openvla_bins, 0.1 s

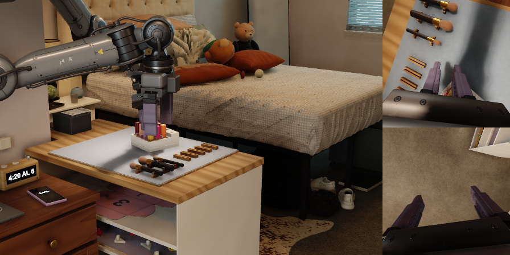R -74 -8 1316, 0 96 27, 28 -25 93, 94. L -153 -5 2062, 10 97 -21, -88 19 44, 26. Base. Camera 1460, 0 -96 -27

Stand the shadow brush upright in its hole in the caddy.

128 128 128 128 128 128 255 133 133 120 119 105 126 69 128 128 128
